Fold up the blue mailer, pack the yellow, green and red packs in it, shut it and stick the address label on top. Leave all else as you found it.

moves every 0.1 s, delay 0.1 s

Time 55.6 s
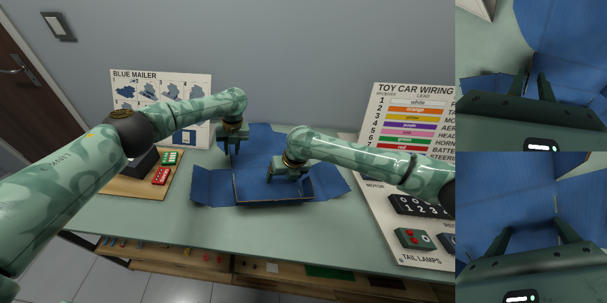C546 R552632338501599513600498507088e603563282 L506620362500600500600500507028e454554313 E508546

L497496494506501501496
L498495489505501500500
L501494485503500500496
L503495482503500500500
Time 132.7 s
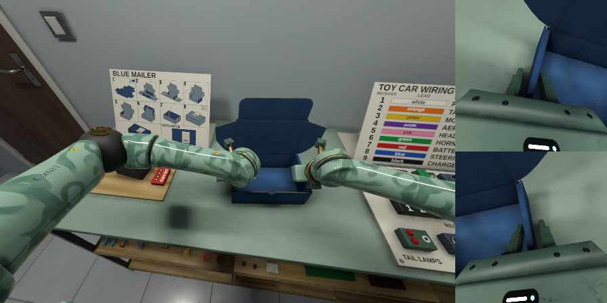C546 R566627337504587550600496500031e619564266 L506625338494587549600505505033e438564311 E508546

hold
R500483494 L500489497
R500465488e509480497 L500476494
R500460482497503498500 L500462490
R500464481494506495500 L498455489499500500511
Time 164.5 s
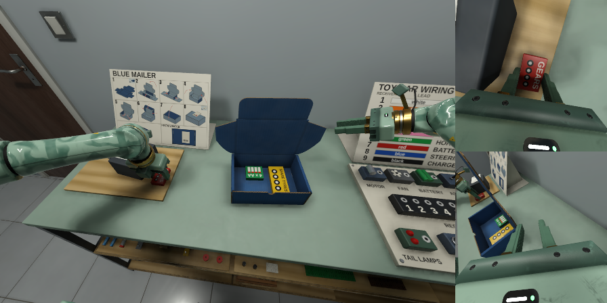C546 R590587358427550546554501584031e624562260 L441627340503598519599500487044e383557286 E508546

L503463498
L505454498
L512453497500499500500
L521459495
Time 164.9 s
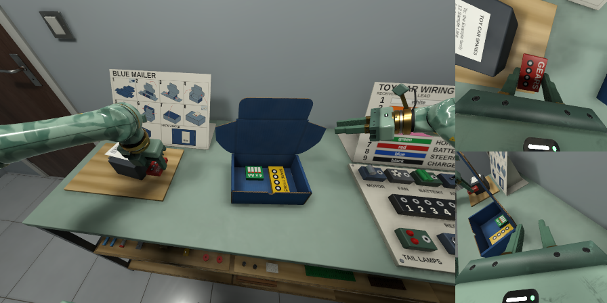C546 R590587358427550546554501584031e624562260 L443609339503598520599500487044e382551286 E508546

L535475493500498500500
L547491491500496500500
L552499490500496500500
L552501490500497500500
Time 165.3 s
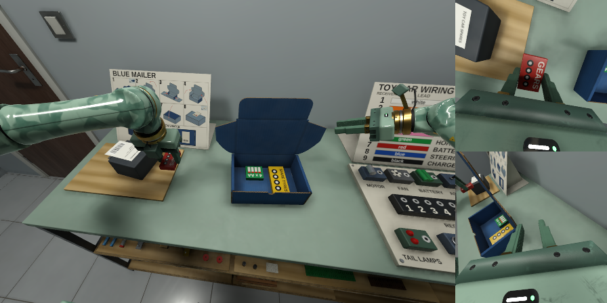C546 R590587358427550546554501584031e624562260 L463601335501598520600500492044e394546298 E508546

L551501491500498500500
L551501491500498499500
L551503491500498499500
L551503491
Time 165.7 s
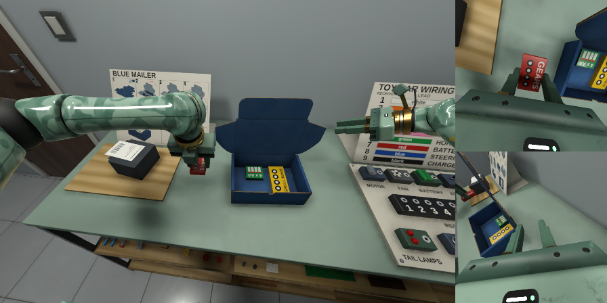C546 R590587358427550546554501584031e624562260 L483602332501598520600500495044e408545307 E508546

L551503491
L551503491500499499500
L551504492
L549504492
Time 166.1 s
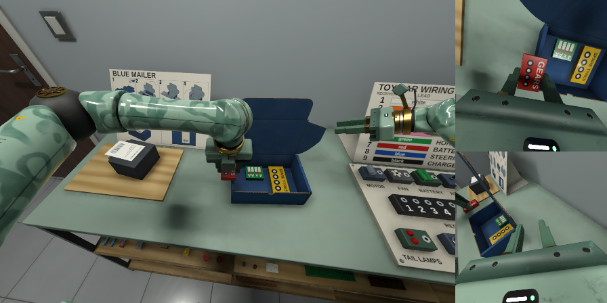C546 R590587358427550546554501584031e624562260 L506603328500598520600500497044e430544313 E508546

L540503493
L528502495500499499500
L514501498
L504500499
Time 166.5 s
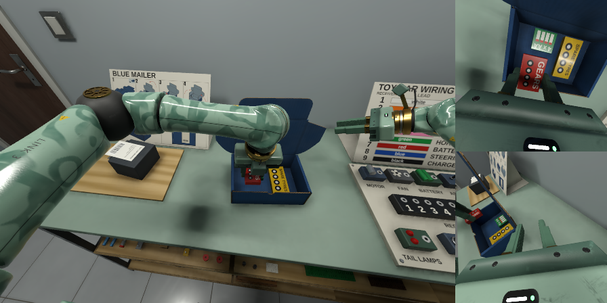C546 R590587358427550546554501584031e624562260 L522605326500598520600500498044e449545314 E508546

hold
hold
L500511501
L500525503
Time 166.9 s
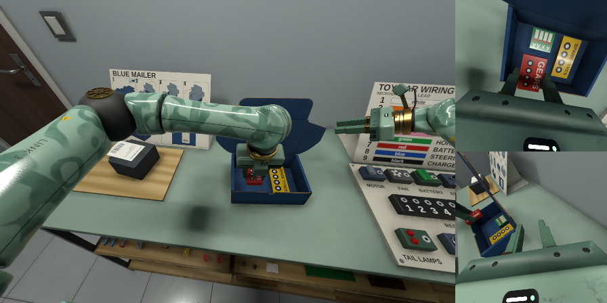C546 R590587358427550546554501584031e624562260 L522606326501598520600500498044e449545314 E508546

L499536503
L499541502
L500537500501500500500
L500529499
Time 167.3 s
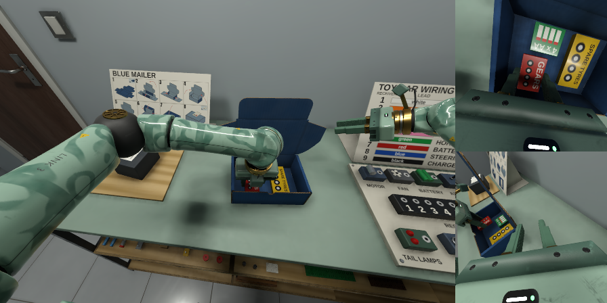C546 R590587358427550546554501584031e624562260 L522622327500598520600500498044e449555313 E508546

L500517499
L500507500
L499504500
L499503499500500500510
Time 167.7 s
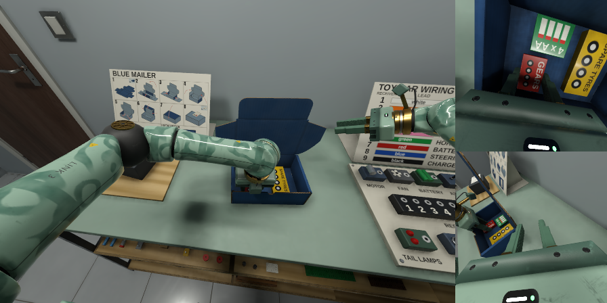C546 R590587358427550546554501584031e624562260 L522629327500598520600500498044e450560311 E508546

L500503499500500500509
L500503499
L500503500
L499504500
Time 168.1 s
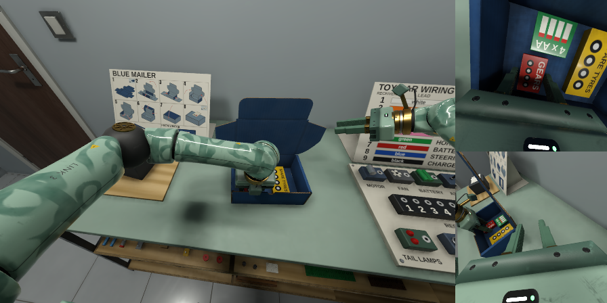C546 R590587358427550546554501584031e624562260 L522630327500598520600500498053e450561311 E508546

hold
hold
R486506506 L499504500
R473511511499500500500 L499505500
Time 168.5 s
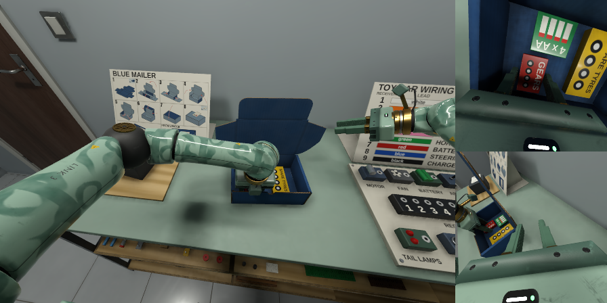C546 R589587358427550547554501584031e624562260 L522630327500598520600500498053e450562311 E508546

R470511511
R476509506500500500505 L499506500
R486504489502497500500e505502491
R493501472505492500513e514501479
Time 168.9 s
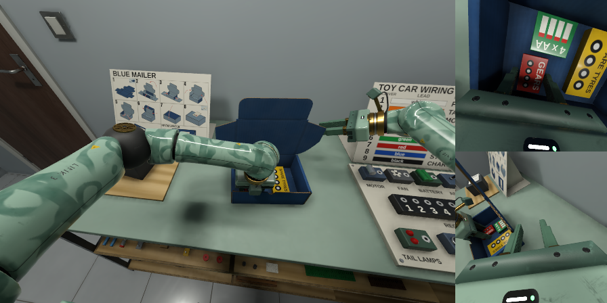C546 R578592361427550546553501585035e620565264 L522630327500598520600500498053e450562311 E508546

R494501471504487500500 L500506499
R493500478501484499508
R487500483500482499500
R480499486500481500504
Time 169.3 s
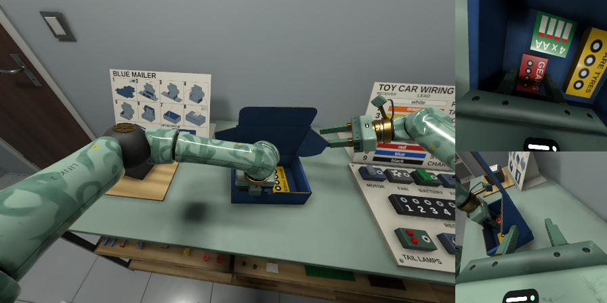C546 R575592350419549532535497593055e624565259 L522630327500598520600500498053e450562311 E508546

R474499491500481500500e481504522
R472499496500482500490e475507526
R472500497500485500500e479505521
R473501496499490499489e485503514
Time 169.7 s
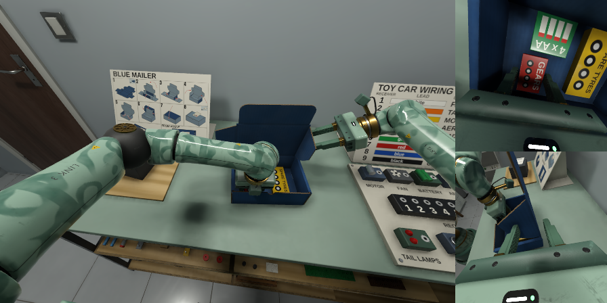C546 R565592347413549509509496600049e616567268 L522631327500598520600500497053e451562311 E508546

R477500500499495499500e489502510
R480499504500498500485e491501509
R484500507
R487500509500500500489
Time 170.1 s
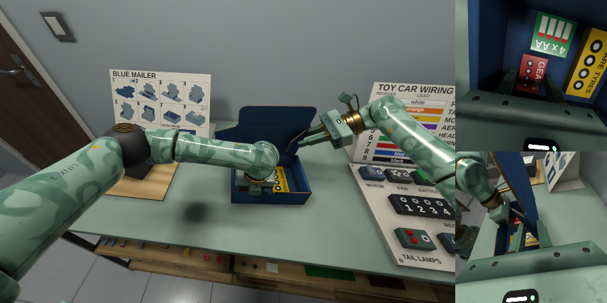C546 R555592348413550503501497600023e610568274 L522630327500598520600500498053e450562311 E508546

R491500508
R494500506500501501494
R497500505499501501494
R497501504499500500500
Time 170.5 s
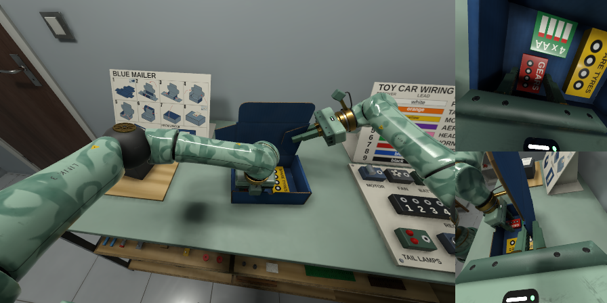C546 R553592350413550503501496600008e607567276 L522630327500598520600500498053e450562311 E508546

hold
L499504499
L499494498
L499481496
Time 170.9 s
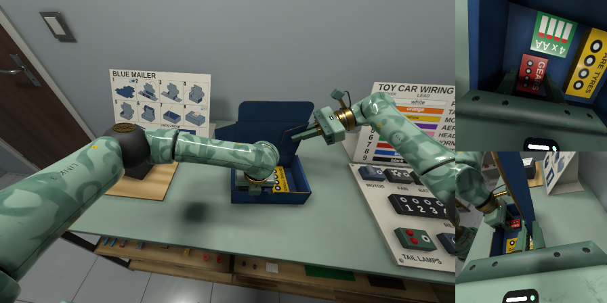C546 R553592351413549502500497600007e606567278 L522630327500598520600500498053e450562311 E508546

R499501500 L500462495
L500451494
L495450495500502500500
L488456496500505499495e482476503
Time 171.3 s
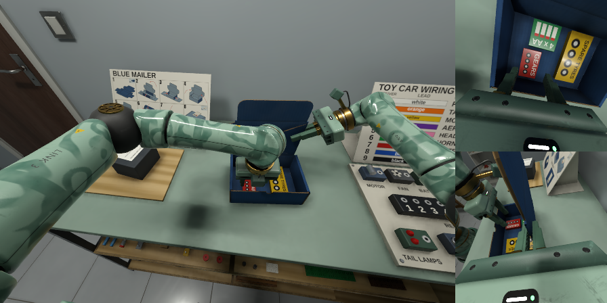C546 R553592351413549502501497600007e606567277 L521613325501598521600500497053e449552313 E508546

L479470499501510496500
L472484502502515494492
L468491503502517494500
L467493503503518494496
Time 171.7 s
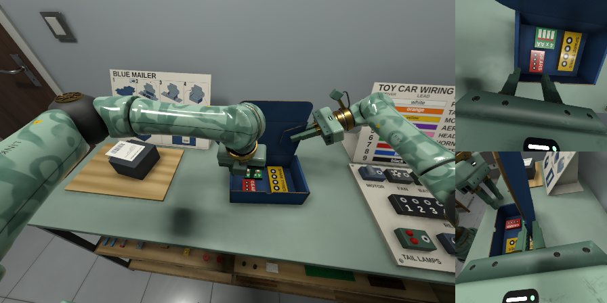C546 R553592351413549502501497600007e606567278 L512602325511597522598493480043e435547314 E508546

L466493503503518494500
L465494503502517494496
L466494503502517493500
L466494503503518493496
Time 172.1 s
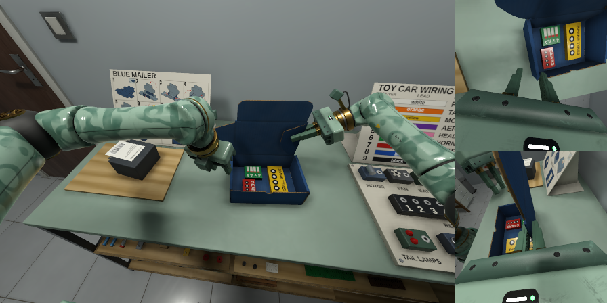C546 R553592351413549502501497600007e606567278 L495599327529593520586484451035e406553305 E508546

L468494505503518494500
L471493507503517494500
L479492514507514493500
L487492521511510491500
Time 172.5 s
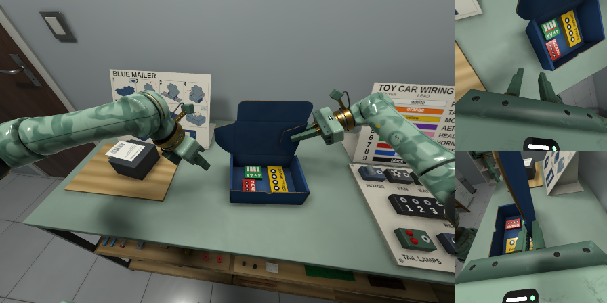C546 R553592351413549502501497600007e606567278 L482596331544588518569480430031e391555294 E508546

L495491526514506490500
L500490530515505490500
L502490532516504490500
L502489532516504489500
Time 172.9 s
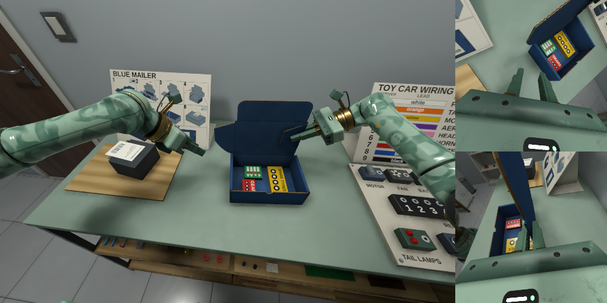C546 R553592351413549502501497600007e606567278 L481592342557577529560485422031e387558290 E508546

L502489532516504489500
L502489532516504489500
L503490529514504490500
L503491524512503492500
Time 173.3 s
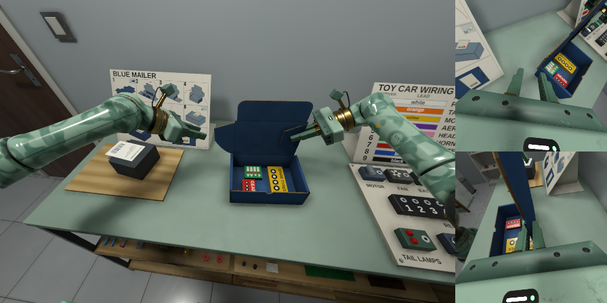C546 R553592351413549502501497600007e606567278 L482588356570559541553495416031e387563288 E508546

L502494513507502495500
L501498504503500498500
hold
hold
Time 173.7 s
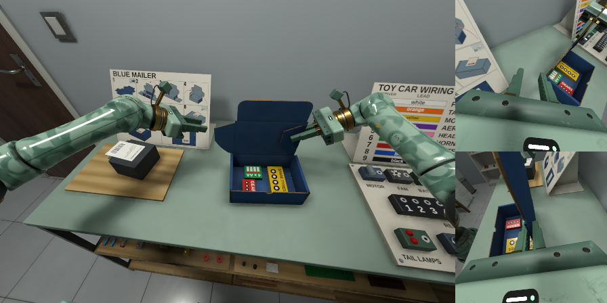C546 R553592351413549502501497600007e606567278 L482586361574550544551500414031e388566288 E508546

L513505505501501500500
L525510510503501500500
L526511511504501500500
L521509506503501500505
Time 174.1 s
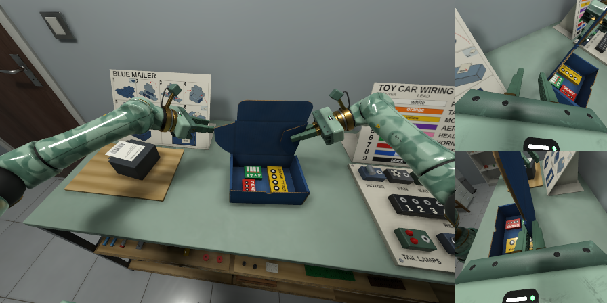C546 R553592351413549502501497600007e606567278 L489589364575549545550502414031e392568291 E508546

L512506490501504500500
L505503475500508500512
L503502473500512501500
L505501478500516501508
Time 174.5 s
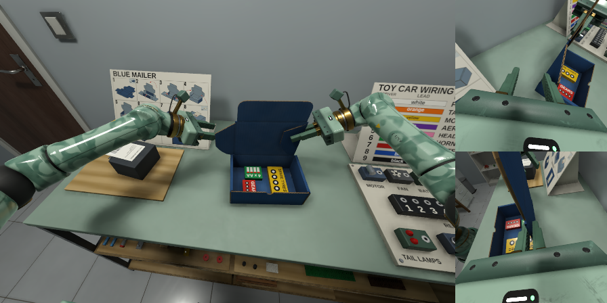C546 R553592351413549502500497600007e606567278 L494591358578548539543504410048e395571292 E508546

L511500483500518501500
L518500486500519501503
L525500490500519501500
L529500494500518501491
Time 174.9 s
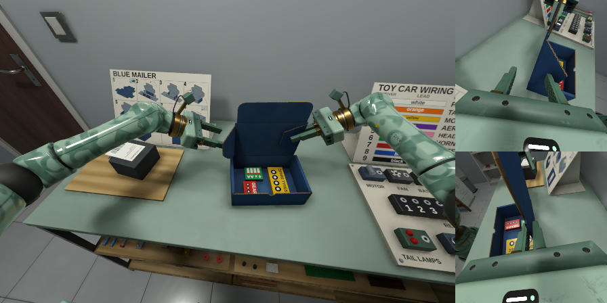C546 R553592351413549501499497600008e606567278 L500591351585550516516504401058e397571293 E508546

L528500495500514500500
L526500495500510500481
L522499499
L519500504500501500485
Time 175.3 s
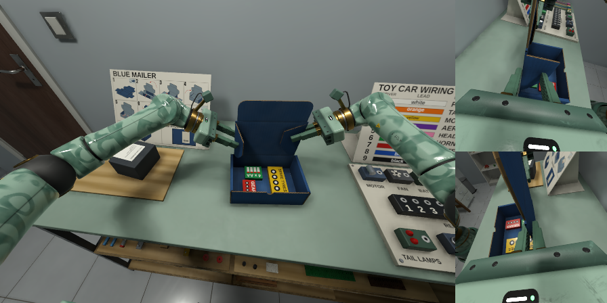C546 R553592351413549502500497600007e606567278 L511591349587550499497505400038e409573300 E508546

L515500507
L513500507500500500489
L508499508
L505499506500499500494
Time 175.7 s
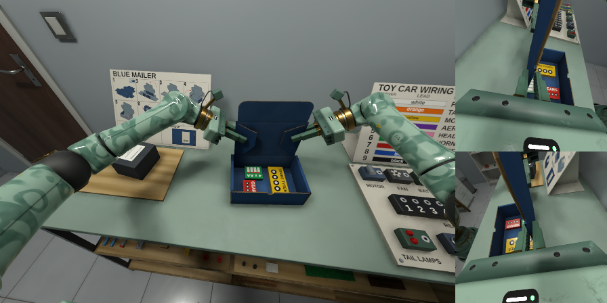C546 R553592351413549502500497600007e606567278 L517591352587550499496504400013e415573303 E508546

L502499505500499500488
L502500504
hold
hold
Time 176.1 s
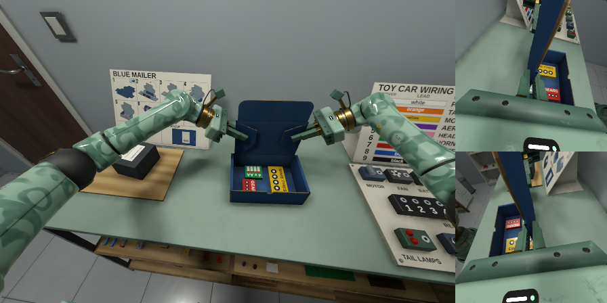C546 R553592351413550503501497600007e606567278 L517591353587550497495504400007e418572304 E508546

hold
R498501493508500500500 L501500496508497499500
R498502488516501499500 L501501490517497499500
R499503485519501499500 L501502487519498499500
R499504486519501499500 L501503488519498499500
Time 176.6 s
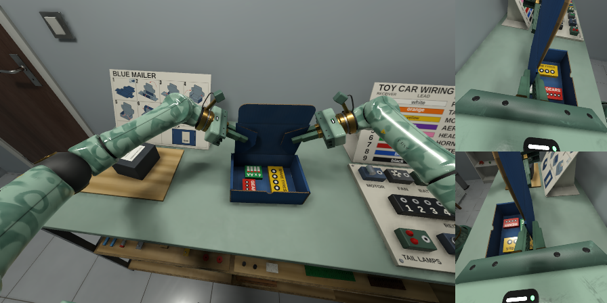C546 R553592349413549509502485599007e610570272 L517592351587550504495516401007e414574302 E508546

R499505486519501499500 L500504488519498498500
R499506486519500500500 L500504488519499498500
R499507487518500500500 L500505488519499498500
R499508488518501500500 L500506488519499498500
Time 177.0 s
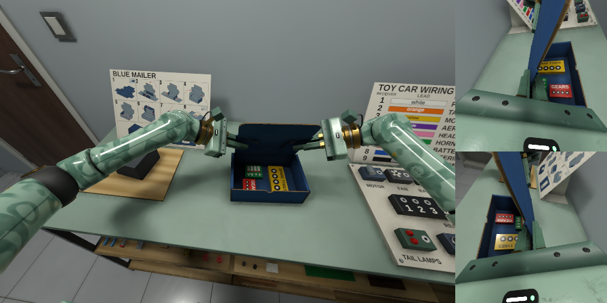C546 R553595343414546523501457590007e617577260 L517594345587546518496544410007e408579297 E508546

R500509488519501500500 L500506488519499498500
R500509488519501500500 L500507488518499497500
R500510490518501500500 L500508490518500497500
R501510491517501500500 L500507491517500497500
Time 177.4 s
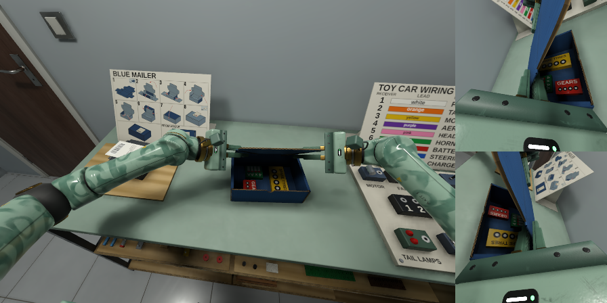C546 R552599337414537536500431572008e618587247 L517598340587537532497570429007e405587288 E508546

R501507495511501500500 L500504494511500497500
R501503498 L500500497
hold
hold
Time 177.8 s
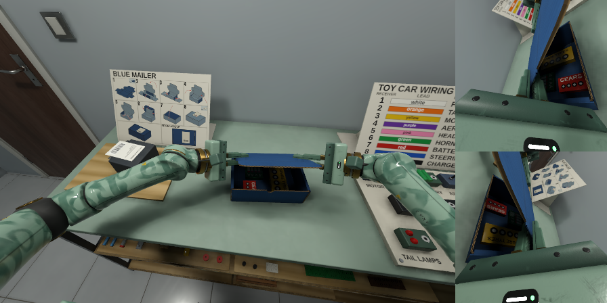C546 R552601336414533540500422562007e618590244 L517600338588532536497579439007e404590285 E508546

L500497499500500498510
L500497499500500498508
hold
hold
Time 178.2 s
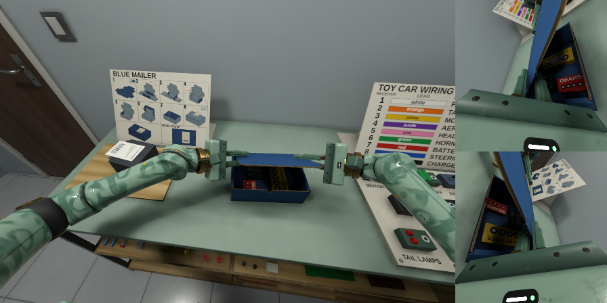C546 R552601336415532541500422562007e618590243 L517599338588531536497579438015e404590285 E508546

L498501498500500499507
L496502496
L488501492500500500513
L476498488
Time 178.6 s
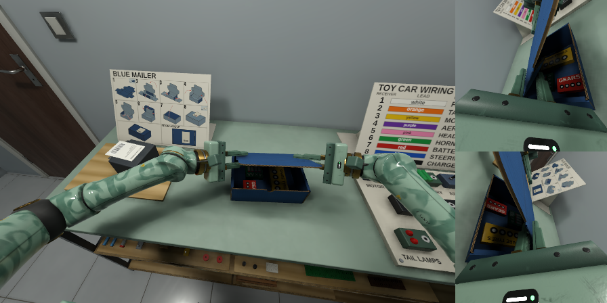C546 R552601336415532541500422562007e618590243 L516600337588530536498579438022e403590284 E508546

L467492491
L462487500499500501500
L469485504495499504509
L484485502489497508500
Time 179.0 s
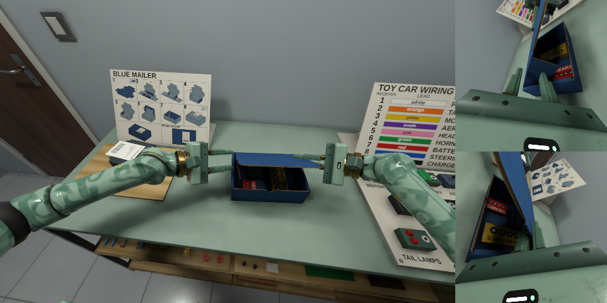C546 R552601336415533541500422562007e618590243 L503597335588531536498579438036e391582280 E508546

L496485499486496510508
L501484497485495511500
L502484497485495511507
L502485497485496511500
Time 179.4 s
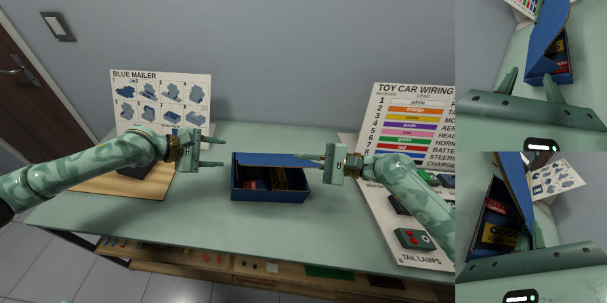C546 R552601336415533541500422562007e618590243 L499590335580549534492564424053e390574285 E508546

L503486496485496512508
L504487496485496512500
L509488496485496511503
L515487496485496511500
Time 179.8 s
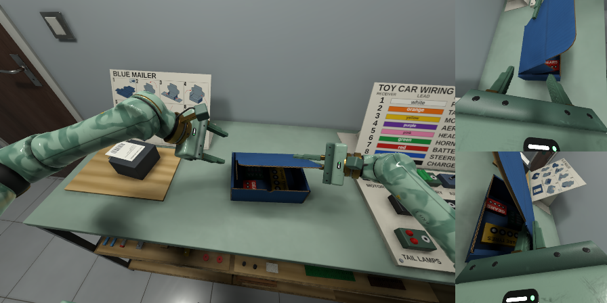C546 R552601336415533541500422562007e618590243 L500584333568569525488544411068e396564296 E508546

L524487495485496511500
L534489494485495511500
L541492494485495511500
L543493494486496511500
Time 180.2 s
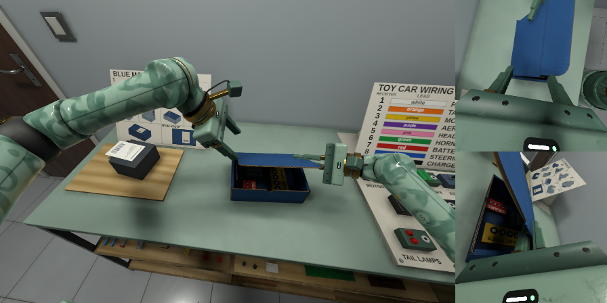C546 R552601336415533541500422562007e618590243 L513578330552585509490517402071e419549311 E508546

L544495494486496511500
L545498493487496510500
L540502493490497508500
L532505494493498505500
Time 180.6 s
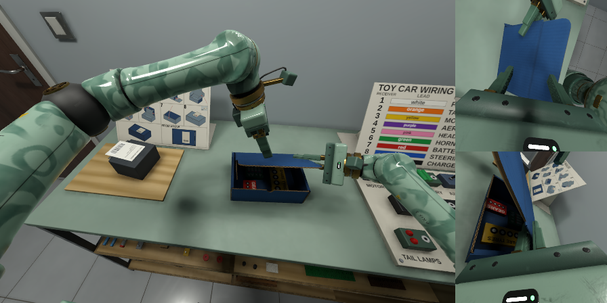C546 R552601336415533541500422562007e618590243 L530577328539592494494496400071e439542314 E508546

L520508493496498502500
L508513490
L501517489
L499519489501500499500
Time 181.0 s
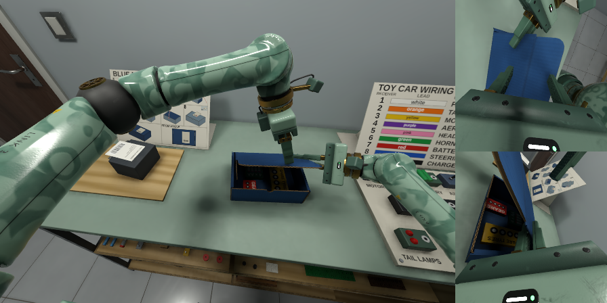C546 R552601336415532541500422562007e617590243 L539581324533594489497489401071e451541314 E508546

L499521492504501500508
L499523497507501500500
L499522502509500500511
L499521509511500500500
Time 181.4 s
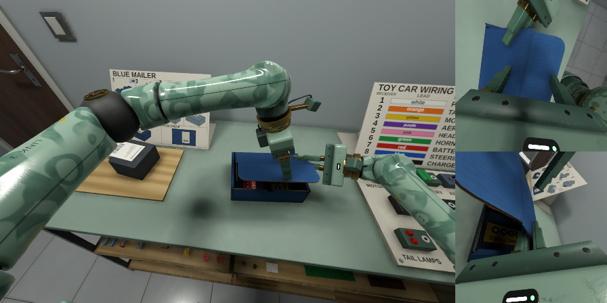C546 R552602335415533541499422562008e617590243 L539589321534594493497494400079e449546314 E508546

L500520513512501500500
L500518515512501500500
L499514515512500500490
L499512514510500500500
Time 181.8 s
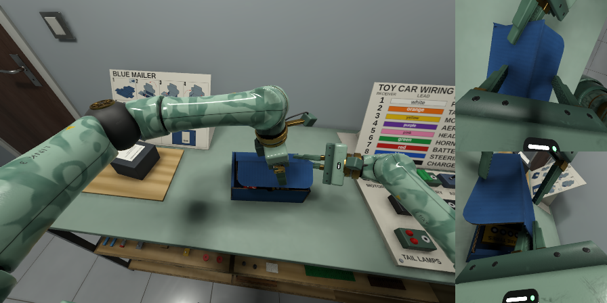C546 R552602336415533541500422562007e617590243 L540598327534593510496512401088e448552313 E508546

L499508511507500500500
L500504506
hold
hold
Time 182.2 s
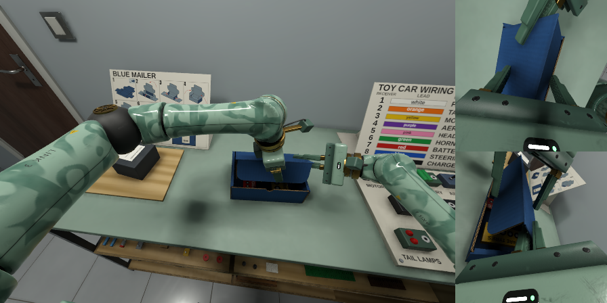C546 R552601336415533541500422562007e618590243 L540601330534592517497519402080e448553313 E508546

hold
hold
R499503497506500500500 L500506501504502499500
R499507495511500500500 L500511500508503499500
R500510493514500499500 L499513498508502500500
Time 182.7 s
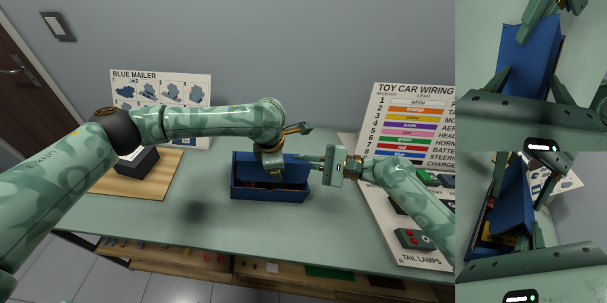C546 R552603335415529544500417555007e616592240 L540603330535591521494524403080e447555313 E508546

R501511494514500499511 L499511498506501500500
R500508496509500500500 L500506499504500499500
R500503498503500500500 L500503499
hold
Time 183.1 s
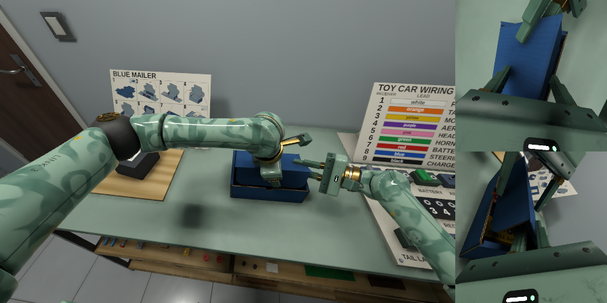C546 R552606333415523548500410543018e613597236 L540606330536589526494531405081e447557313 E508546

L500501500499500500497
R502501498 L500502499498500500496
R506501495500500500511 L500503498497500501490
R517499490 L500504498496500501500
